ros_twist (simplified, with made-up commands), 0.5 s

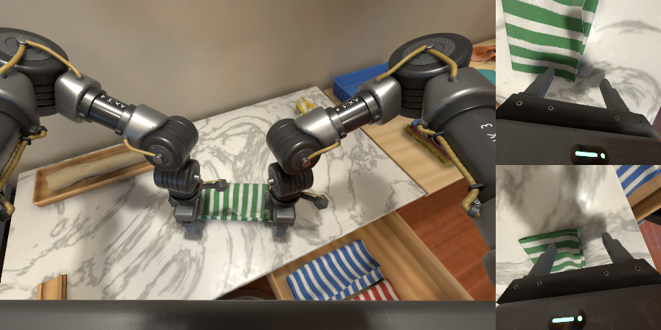R 373 -85 862, -1 0 -100, -100 3 1, 86. L 380 146 861, 0 0 -100, -100 2 0, 86. Base. Head 0 54. Camera 123 0 1460, 58 0 -81, 0 -100 0

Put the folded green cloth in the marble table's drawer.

right_twist: {linear: {x: 0.035, y: 0.002, z: -0.025}, angular: {x: 0.00, y: 0.00, z: -0.03}}
right_gripper: {position: 0.078}
left_twist: {linear: {x: 0.042, y: -0.006, z: -0.025}, angular: {x: 0.00, y: 0.00, z: -0.02}}
left_gripper: {position: 0.078}
cmd_vel: {linear: {x: 0.000, y: 0.000}, angular: {z: 0.000}}
head: {pan: 0.00, tilt: 0.00}
